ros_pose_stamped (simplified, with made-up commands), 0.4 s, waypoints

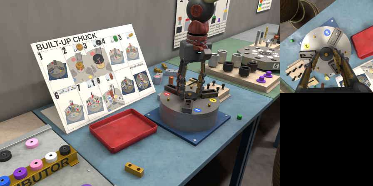R 453 230 114, 1 0 -100, 31 95 0, 55. Camera -93 780 507, 75 -47 -47, -53 -85 1
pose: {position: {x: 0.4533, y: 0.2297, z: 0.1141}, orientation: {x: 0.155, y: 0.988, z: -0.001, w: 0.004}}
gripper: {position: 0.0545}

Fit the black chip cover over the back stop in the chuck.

pose: {position: {x: 0.4533, y: 0.2301, z: 0.1134}, orientation: {x: 0.155, y: 0.988, z: -0.001, w: 0.004}}
gripper: {position: 0.0697}
